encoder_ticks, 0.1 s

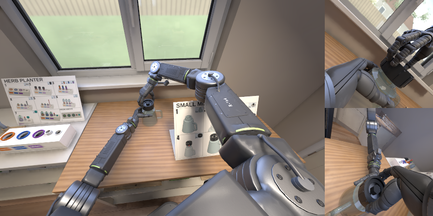R joints 92 34 -100 51 134 -80 -87, 602 -209 960, 0 0 -100, -15 99 0, 69, tips 13 -1 104, 21 80 105, 5 80 105, -8 35 47, -18 35 43. L joints 43 -5 -53 52 130 -11 -14, 604 -206 895, -2 -100 -7, -100 2 0, 80, tips 14 9 103, 18 -82 105, 4 -84 106, -10 -86 103, -23 -88 85. Torso joints 700. Base. Head -29 43. Camera 127 -42 1376, 64 -36 -68, -49 -87 0
3098,2435,907,2633,3573,1134,1058,69,13,-1,104,21,80,105,5,80,105,-8,35,47,-18,35,43,2533,1988,1448,2636,3530,1918,1890,80,14,9,103,18,-82,105,4,-84,106,-10,-86,103,-23,-88,85,700,0,0,2048,1714,2532

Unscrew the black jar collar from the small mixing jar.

3127,2519,875,2789,3545,1306,1277,71,13,-2,104,21,81,105,5,82,105,-8,35,47,-18,34,44,2534,1988,1446,2637,3531,1920,1893,65,11,-21,104,17,-55,105,5,-66,105,-10,-78,104,-23,-88,85,699,0,0,2048,1715,2531
